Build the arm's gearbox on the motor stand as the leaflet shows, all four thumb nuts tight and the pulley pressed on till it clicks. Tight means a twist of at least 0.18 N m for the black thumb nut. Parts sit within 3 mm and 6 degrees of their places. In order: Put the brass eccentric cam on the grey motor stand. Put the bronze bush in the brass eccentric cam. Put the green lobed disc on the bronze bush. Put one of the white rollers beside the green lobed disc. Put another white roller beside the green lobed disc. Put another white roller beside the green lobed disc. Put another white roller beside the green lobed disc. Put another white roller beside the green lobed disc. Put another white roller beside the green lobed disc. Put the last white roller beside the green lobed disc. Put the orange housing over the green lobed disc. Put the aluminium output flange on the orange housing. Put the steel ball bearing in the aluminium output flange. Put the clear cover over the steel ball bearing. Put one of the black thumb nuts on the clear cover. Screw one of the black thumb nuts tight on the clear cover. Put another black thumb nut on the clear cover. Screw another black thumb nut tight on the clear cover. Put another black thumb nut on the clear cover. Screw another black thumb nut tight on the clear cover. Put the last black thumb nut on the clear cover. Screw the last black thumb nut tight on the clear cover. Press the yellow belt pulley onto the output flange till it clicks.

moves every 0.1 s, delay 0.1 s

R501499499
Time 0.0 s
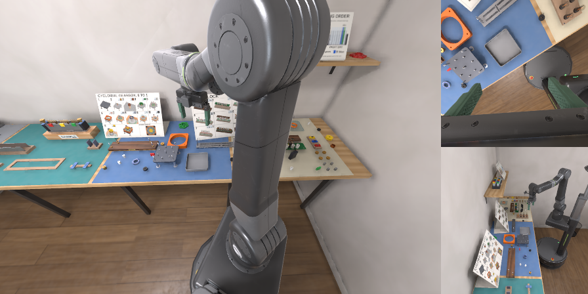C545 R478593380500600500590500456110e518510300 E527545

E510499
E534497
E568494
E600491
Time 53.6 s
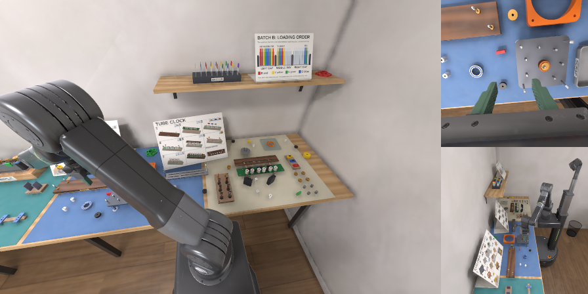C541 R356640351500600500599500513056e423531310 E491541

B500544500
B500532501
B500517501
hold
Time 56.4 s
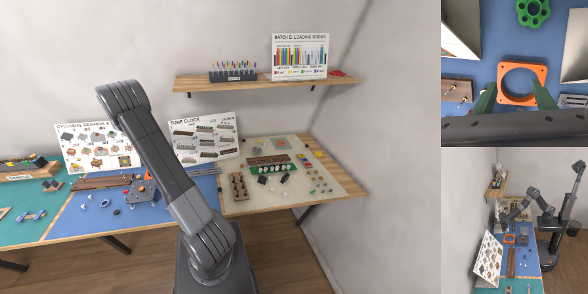C542 R394653415500600500594500534056e435545347 E491541

R501516543500497500500
R500516541501496501500
R500514535501497501500
R500511529501498500500
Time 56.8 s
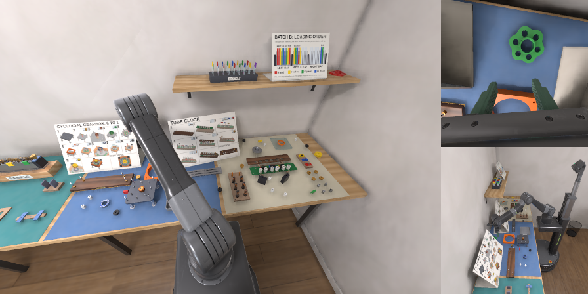C542 R393660433500600499592501539056e432559359 E491541

R499508522501498500500
R500505515
R501502508500499500500
hold
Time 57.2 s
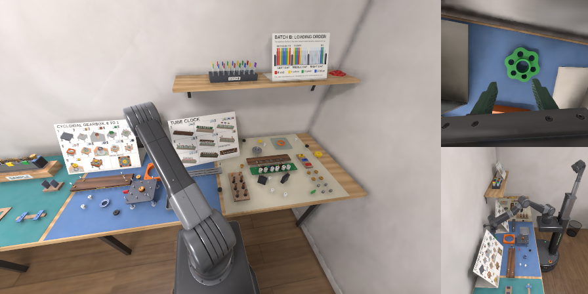C542 R393663440500600500591500540056e431566363 E491541

hold
hold
hold
R502502501
R503505503
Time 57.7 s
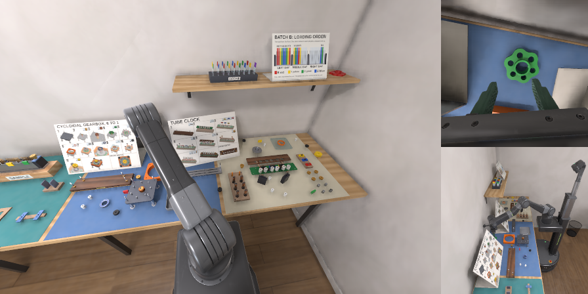C542 R393663440500600500591500541056e431567364 E491541

R505509505
R506512506
R506516507501500501500
R506518506
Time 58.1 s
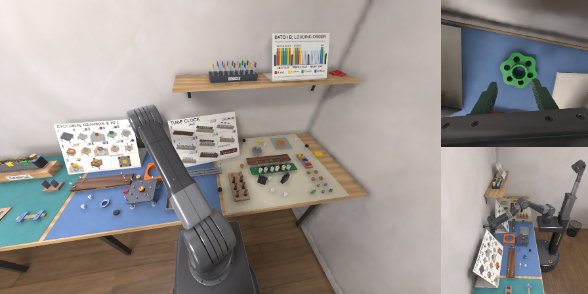C542 R395668443500600500591500541056e431571367 E491541

R504518503
R502515501
R501511500
R501508500
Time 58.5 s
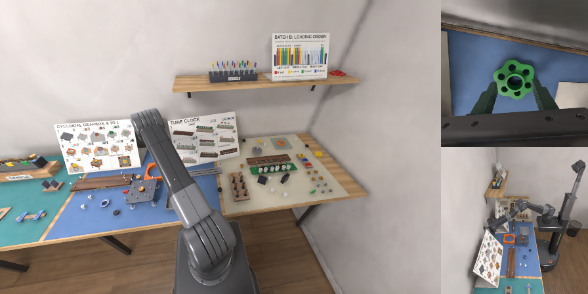C542 R396676444499600500591500541056e431575369 E491541

hold
R501500499
hold
hold
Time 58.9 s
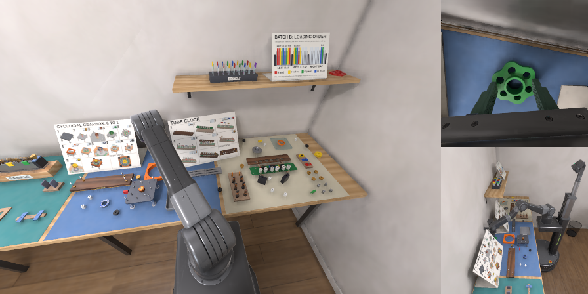C542 R396677445499600500591500541056e431576369 E491541

R502500499
R502501498
hold
R501500499
hold
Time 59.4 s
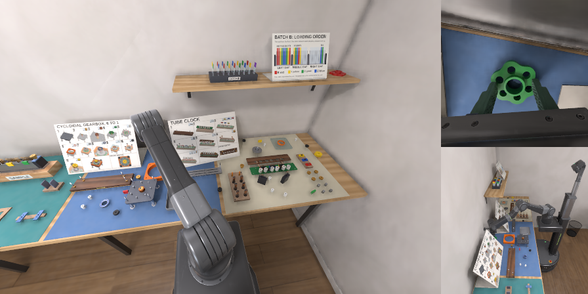C542 R396678444499600500591500541056e431576369 E491541

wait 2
R501499499500500500460
R501499499500500500460
R501499499500500500460
hold
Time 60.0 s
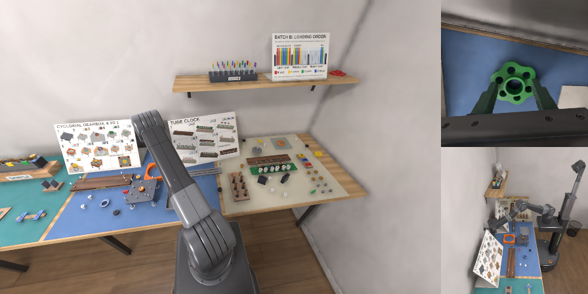C542 R396678444499600500591500541044e431576369 E491541

R501499499500500500465
hold
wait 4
R501492499
R501484499
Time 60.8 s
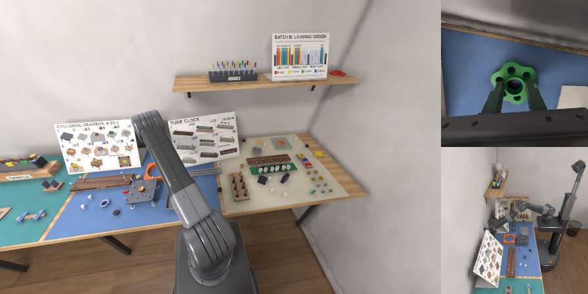C542 R396677444500600500591500541034e431575369 E491541

R501476499500501500500
R500471497
R500466488500502500500
R501463477499503500500
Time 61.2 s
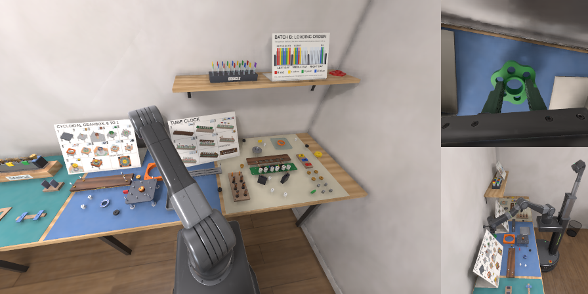C542 R396665442500600500592500539034e432567365 E491541

R500469466500504500500
R499478459500505500500
R499483455499505500500
R500484454499505500500
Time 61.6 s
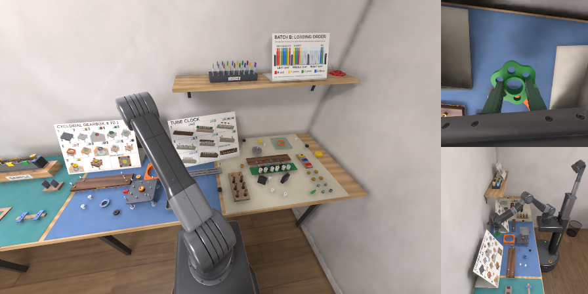C542 R395655426499600500595501533034e435551354 E491541

R500485453500505500500
R500485452500505500500
R501486452499505500500
R501488453499505500500
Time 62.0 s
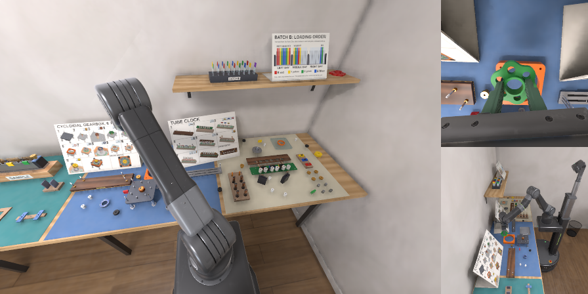C542 R395649405499600500597501525034e437538340 E491541

R502492453500505500500
R503496453500505500500
R504499453499505500500
R504501453499506500500
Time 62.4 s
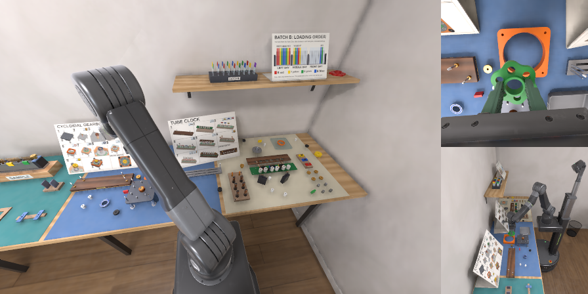C542 R396647385500600500598500518034e441529328 E491541

R503501453500506500500
R503501454500505500500
R502501459500505500500
R502501466500504500500
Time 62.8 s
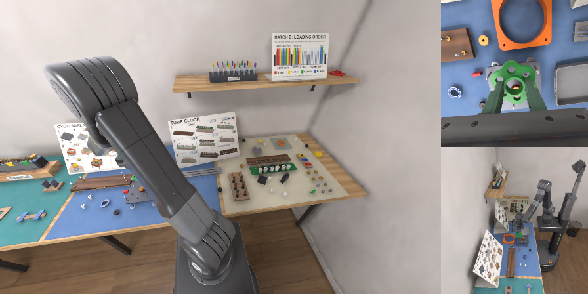C542 R404648362500600500600500508034e449524314 E491541

R502501475499503500500
R503501483499502500500
R502500491
hold
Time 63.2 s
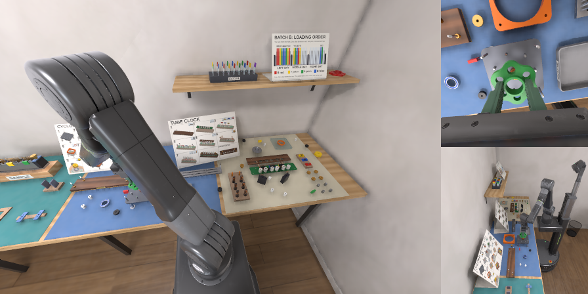C542 R404648354500600500600500505034e450522310 E491541

hold
hold
R502503500
R502506500500501501500
R502510500
